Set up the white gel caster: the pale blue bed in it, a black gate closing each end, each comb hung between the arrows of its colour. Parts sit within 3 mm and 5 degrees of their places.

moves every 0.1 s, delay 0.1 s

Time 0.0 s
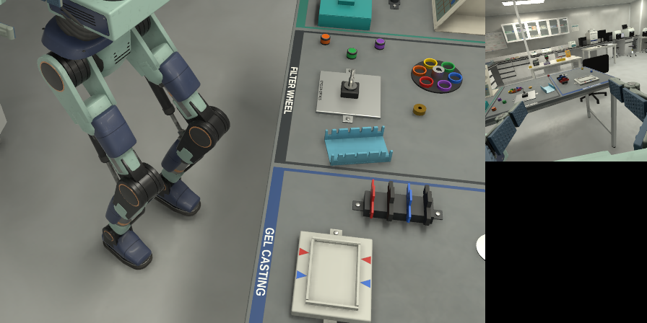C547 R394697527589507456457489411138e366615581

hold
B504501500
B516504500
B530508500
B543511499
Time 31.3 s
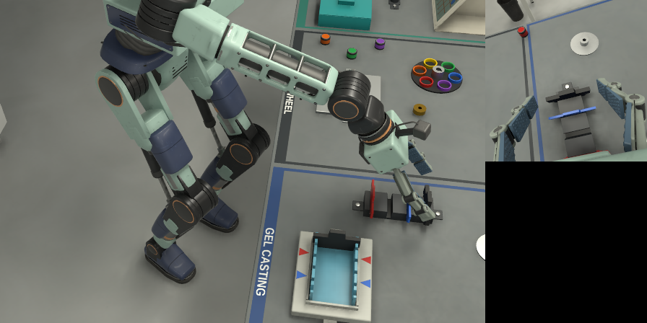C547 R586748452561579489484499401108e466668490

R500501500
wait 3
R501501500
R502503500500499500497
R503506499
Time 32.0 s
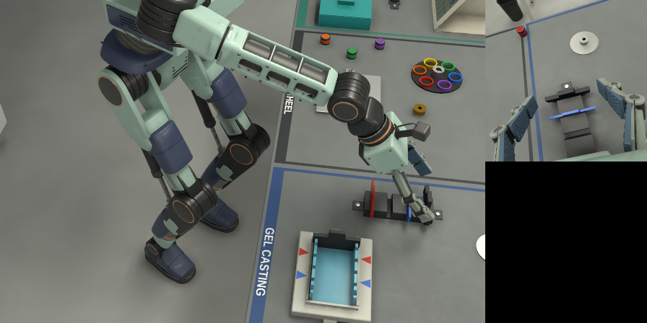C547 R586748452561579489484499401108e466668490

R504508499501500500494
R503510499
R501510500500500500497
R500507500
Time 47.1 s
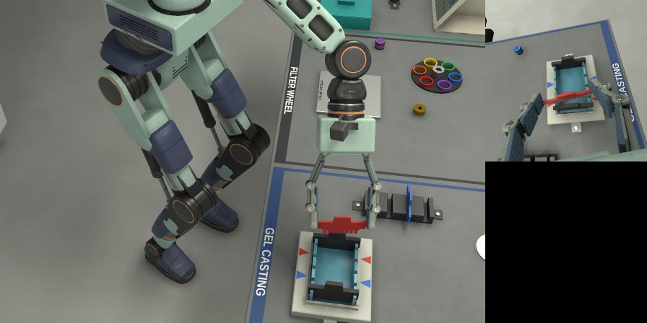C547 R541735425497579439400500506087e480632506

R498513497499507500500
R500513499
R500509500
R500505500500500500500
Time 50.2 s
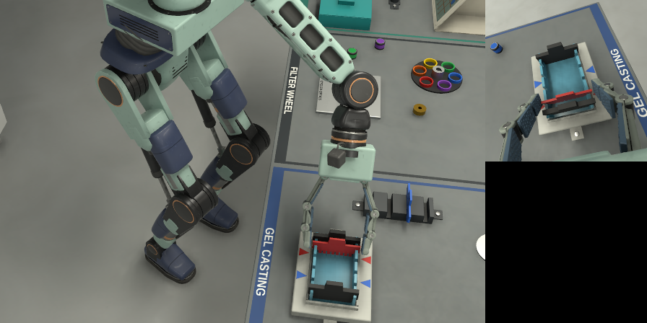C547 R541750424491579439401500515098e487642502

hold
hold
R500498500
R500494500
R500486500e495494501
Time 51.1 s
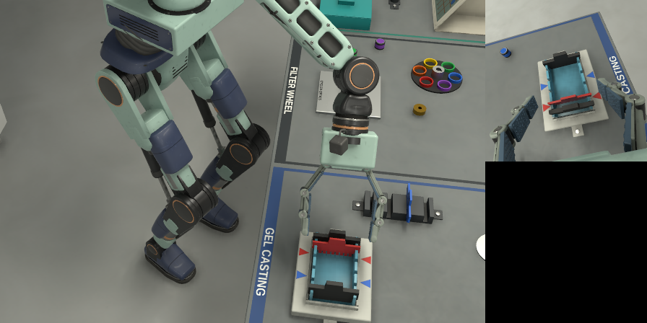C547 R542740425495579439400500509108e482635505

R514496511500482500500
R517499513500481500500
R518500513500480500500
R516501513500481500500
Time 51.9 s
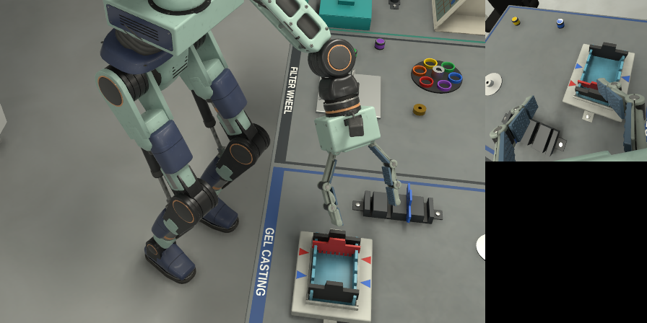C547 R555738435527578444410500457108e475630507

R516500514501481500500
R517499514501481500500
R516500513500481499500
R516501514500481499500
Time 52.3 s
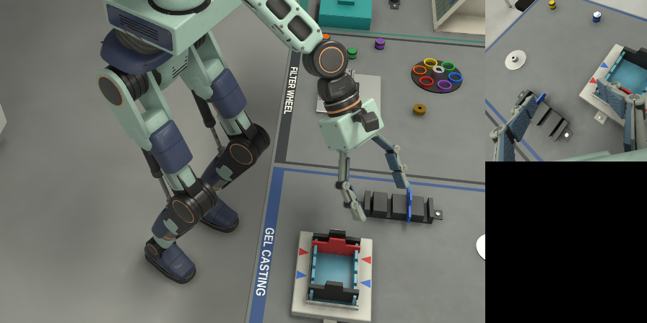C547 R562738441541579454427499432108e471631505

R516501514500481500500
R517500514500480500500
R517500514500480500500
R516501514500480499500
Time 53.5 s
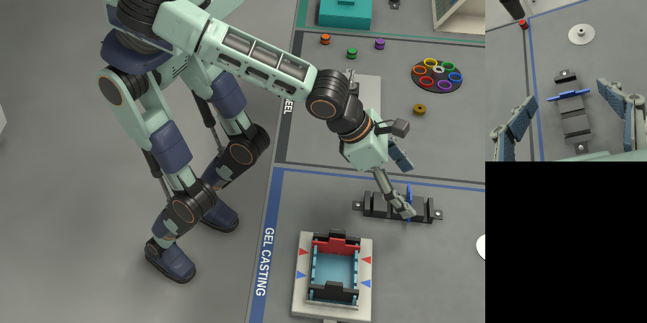C547 R577747453562578490485500401108e458664490

hold
hold
hold
R500501500
R502503500500500501497
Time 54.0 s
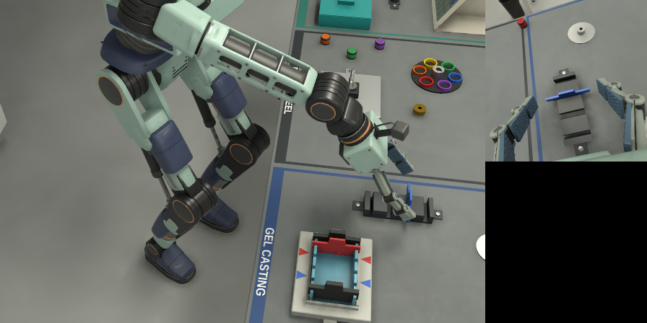C547 R577748453562578490484499401108e458665490

R503506500
R503509500499500500495
R502510499
R502509500500500500497
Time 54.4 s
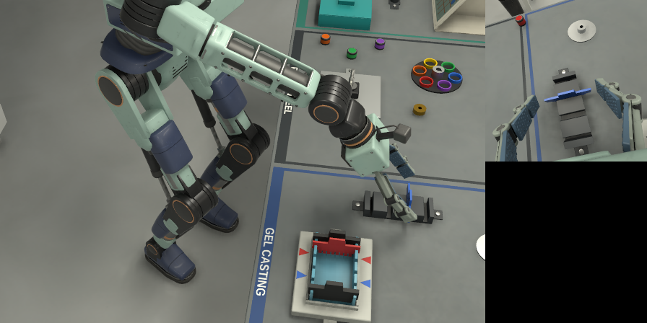C547 R578752453561579489485499401102e460666490

R501507500
R500504500
hold
hold
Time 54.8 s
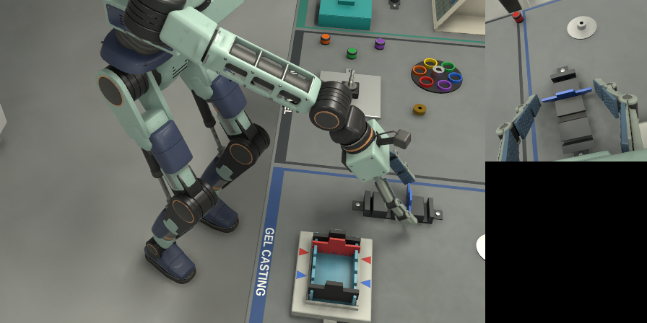C547 R579754453561579490485499401098e461667490

R500500500500500500485
hold
hold
R500500500500500500493
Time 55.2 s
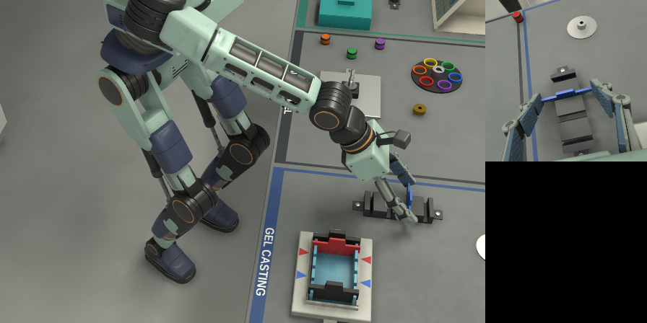C547 R579754453561579490485499401087e461667490

R500499500
R500496500
R500492500
R500481500
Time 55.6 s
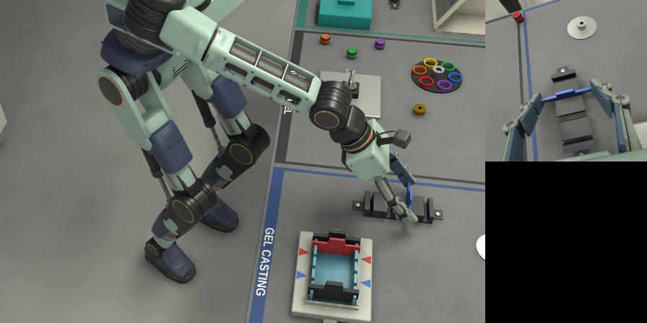C547 R579753453561579490485499401087e460666490

R499471499500501500500
R498468498500503500500
R495472494500507500500
R488482487500512500500
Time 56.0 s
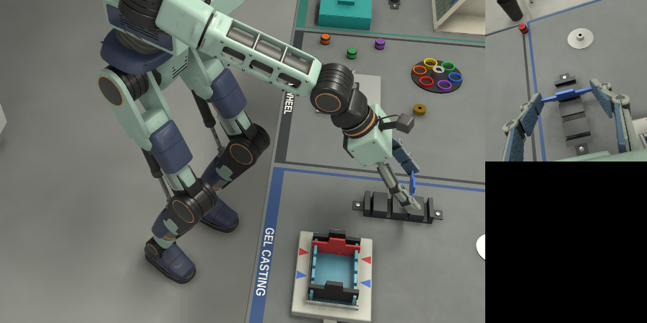C547 R578741453561579487481499402087e459657492

R481492480500516500500
R477498475500518500500
R475499472500519500500
R474500471500519500500
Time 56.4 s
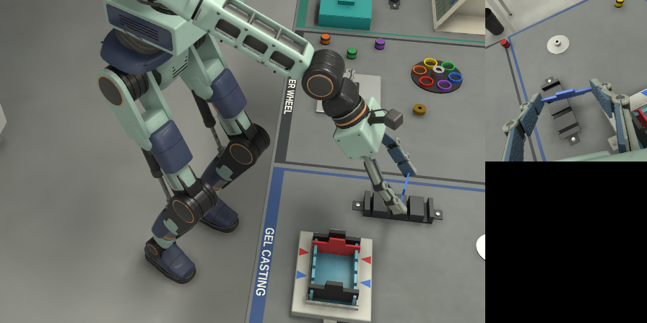C547 R569738443556578473458499409087e459645497

R474500471500519501500
R474500470500519501500e511481510
R474499471500519500500e512484509
R473500471500519500500e513487508
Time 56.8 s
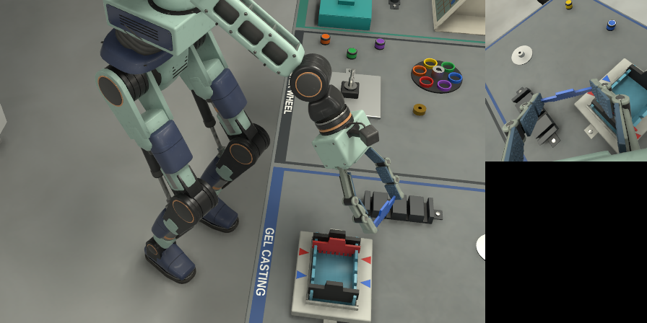C547 R559737432548579460437500423087e462639500

R473500471499520501500e513490507
R474500471499520501500e512495504
R475500473500519500500e512497503
R478499477500519500500e513498503
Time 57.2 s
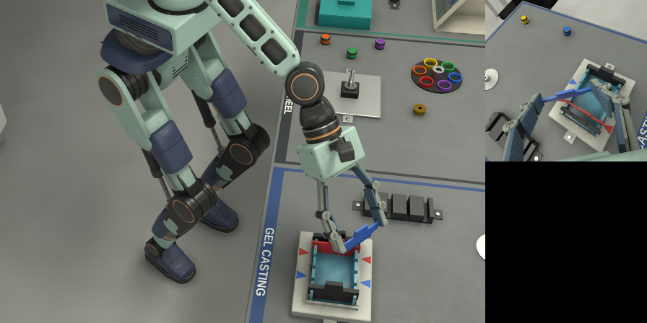C547 R547738420534579448417499444087e467635502

R483500483500519500500
R491500490500519500500
R496500496500519501500
R498500499499519501500
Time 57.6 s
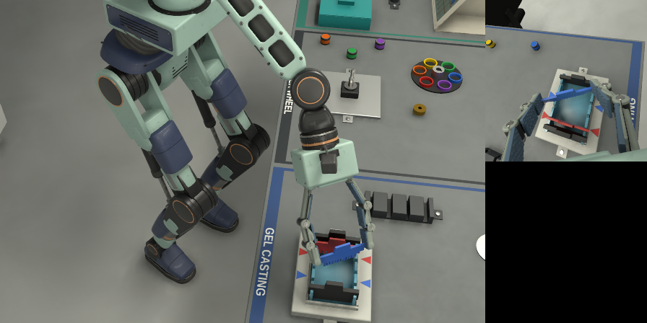C547 R540737412519579441405500470087e473635503

R499501500500520500500
R499502500500519500500
R499503501500518501500
R500505501500514500500
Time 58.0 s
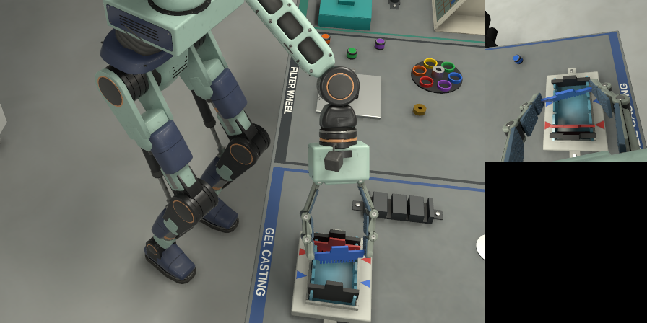C547 R539738412498579438400500502087e485637504

R500508500500510500500
R499509500
R501507500
R500504500500500500500
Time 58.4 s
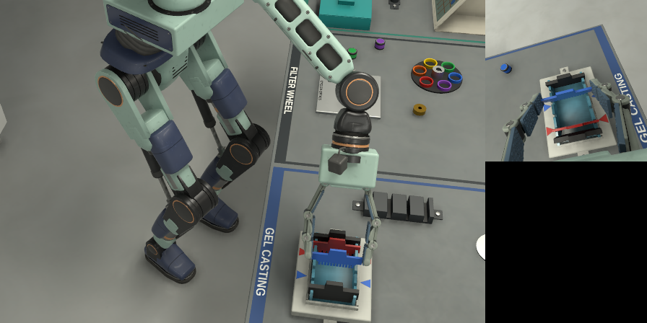C547 R539741412491579439401500515087e488640504

R499502500
hold
R500500500
hold
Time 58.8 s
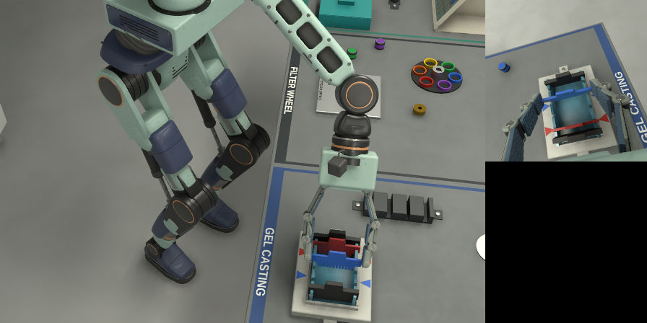C547 R539742412491579439401500515087e489641503

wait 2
R500502500
R499505500
R499506500
R500506500
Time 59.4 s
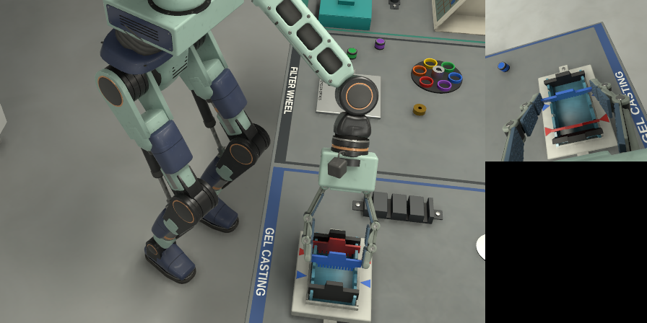C547 R539743412491579439401500515087e489641503

R501505500
R500505500
R500506500
R500506500
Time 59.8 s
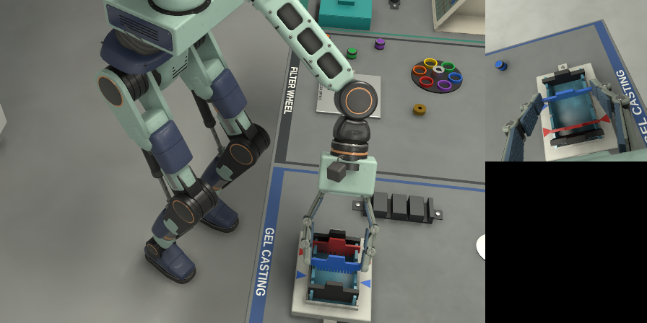C547 R539745412491579439401500515087e489643503

R501505500
R501505500
R500505500
R500505500
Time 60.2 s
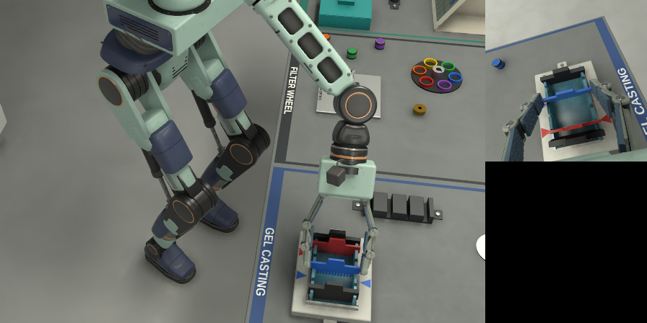C547 R539748412491579439401500515087e490644502

R500505500
R500504500
hold
hold
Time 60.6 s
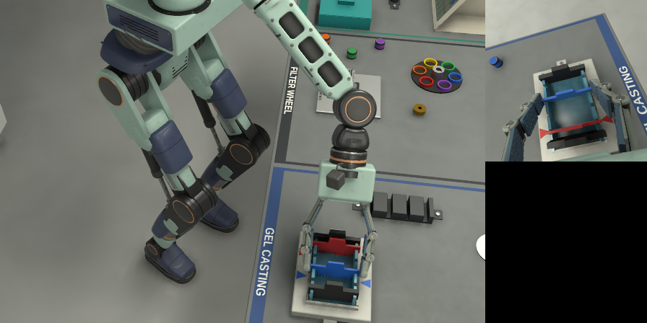C547 R539750412491579439401500515087e491645502

R499501500500500500521
hold
hold
hold
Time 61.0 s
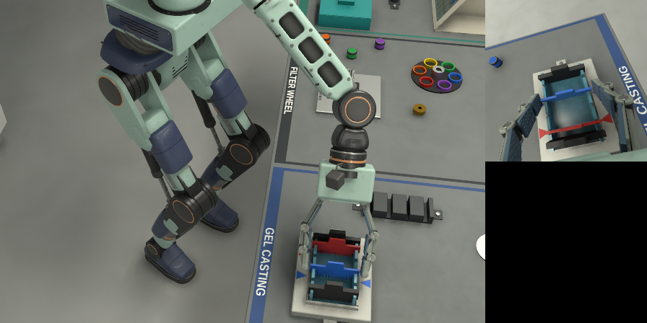C547 R539750412491579439401500515104e491645502

hold
hold
R500498500
R500495500
R500488500
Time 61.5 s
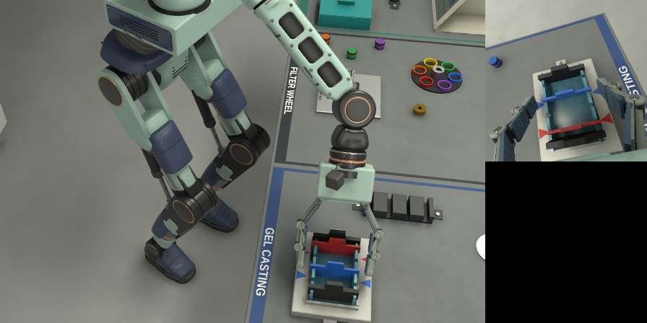C547 R539750412491579439401500515108e491645502

R501479501
R501470503
R501467507
R501466510
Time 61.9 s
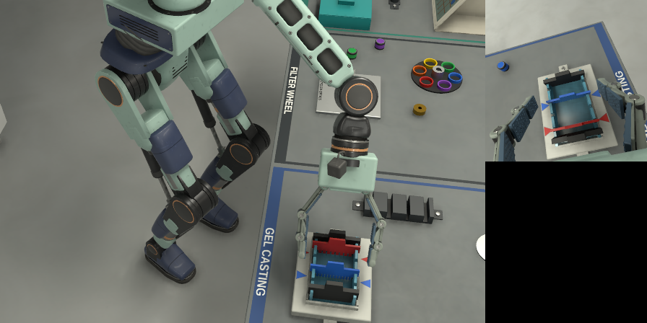C547 R539739413491578439401500515108e488637505

R501469512e491480510
R502475511
R501486507
R501494503
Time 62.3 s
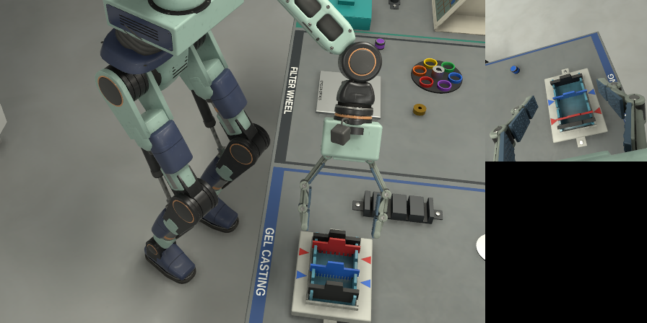C547 R540728418491578439401500515108e486631508

hold
hold
hold
hold
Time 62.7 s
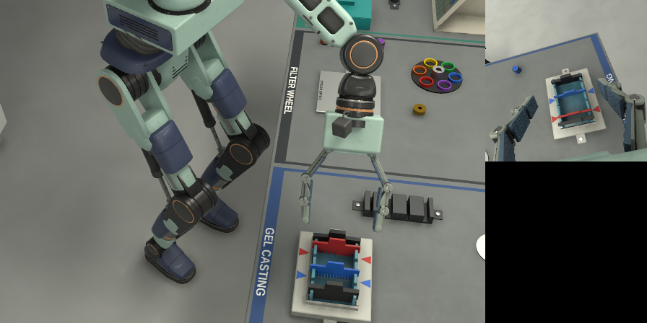C547 R540726418491579439401500515108e485630509

hold
hold
hold
hold
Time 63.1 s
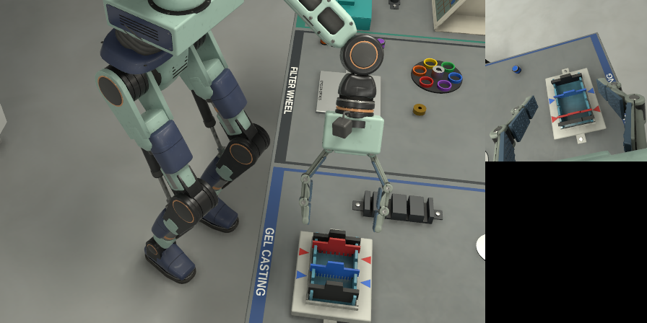C547 R540726418491579439401500515108e486630509

hold
hold
hold
hold
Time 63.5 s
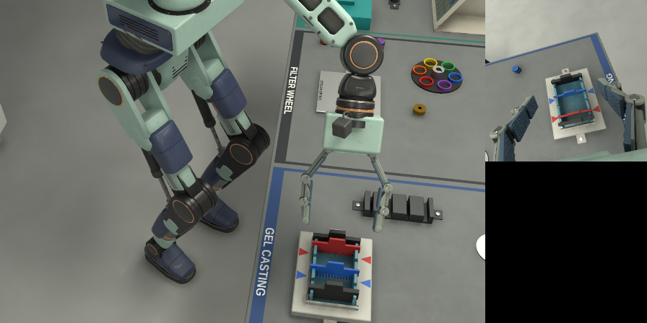C547 R540726418491579439401500515108e486630509

done
